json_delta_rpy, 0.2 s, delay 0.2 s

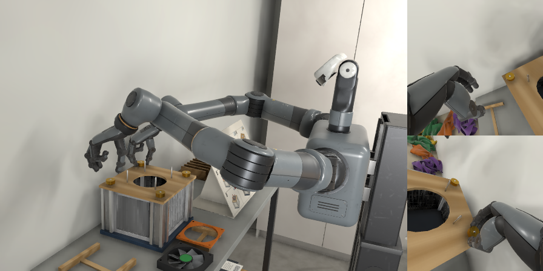R 690 37 193, 0 -1 -100, 78 62 0, 21, tips 15 28 123, 25 66 125, 6 65 124, -13 41 64. L 640 320 284, 0 0 -100, -99 -13 0, 44, tips 17 -17 123, 26 -77 124, 6 -77 125, -13 -40 67. Base. Camera 61 1182 697, 32 -90 -29, -94 -35 6

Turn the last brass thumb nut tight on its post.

{"right": {"position": {"x": 0.1, "y": 0.3, "z": -0.2}, "rotation": {"roll": 0.1, "pitch": 0.0, "yaw": -21.2}, "grip": 0.06, "ring": {"ring_x": 0.0, "ring_y": 0.0, "ring_z": -1.3}}, "left": {"position": {"x": -0.4, "y": 0.5, "z": -0.2}}}
